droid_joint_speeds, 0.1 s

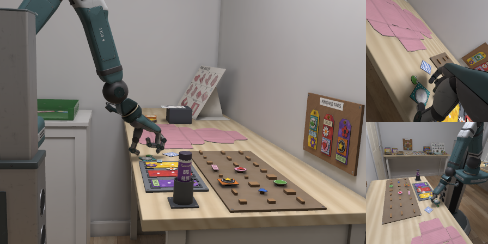R joints 72 25 138 -20 0, 207 -407 11, 0 -1 -100, 31 -95 1, 36, tips 15 12 110, 15 82 111, 6 44 68. Torso joints 595. Base. Camera -1075 -300 343, 97 -17 -17, -16 -99 4

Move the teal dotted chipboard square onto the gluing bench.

[0.01, -0.04, 0.00, 0.03, -0.01, 0.65, 0.000, 0.000, 0.000, 0.000, 0.000, 0.000, 0.000, -0.014, 0.018, 0.001, 0.000, 0.000, 0.00]
